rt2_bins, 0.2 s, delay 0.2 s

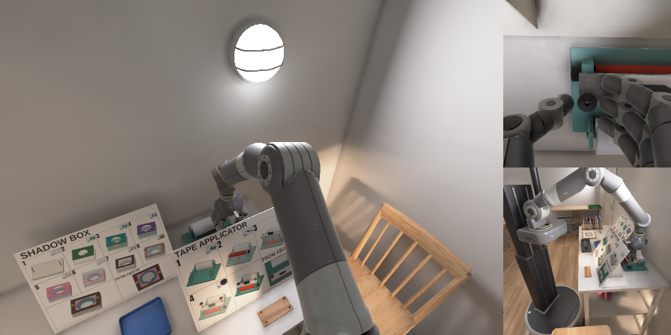R 659 234 98, 0 0 -100, -44 90 0, 33, tips 0 -29 176, 30 26 178, 0 27 178, -30 26 178. Base. Camera 25 156 938, 77 -1 -64, -1 -100 0

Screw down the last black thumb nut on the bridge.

0 128 128 128 128 128 148 201 128 128 128 128 128 128 128 128 128 128 128 128 128 128 128
